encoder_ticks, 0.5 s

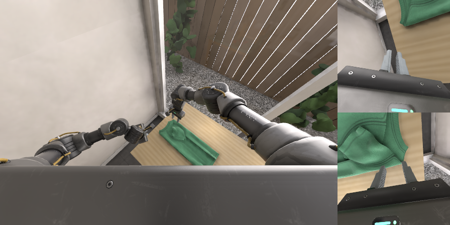R joints 67 -6 -120 41 -54 9 8, 542 -54 66, -6 6 -100, 68 73 0, 42. L joints 28 33 -67 110 -54 -67 50, 411 156 109, 40 -9 -91, -89 -29 -36, 14. Torso joints 938. Base. Head 0 58. Camera 119 0 839, 53 0 -85, 0 -100 0
2810,1982,680,2518,1430,2146,2134,42,2372,2422,1287,3304,1432,1283,2619,14,938,0,0,2048,2047,2708

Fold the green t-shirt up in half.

2810,1981,680,2516,1430,2147,2134,42,2248,2159,1621,3127,1511,1134,2402,14,938,0,0,2048,2047,2708
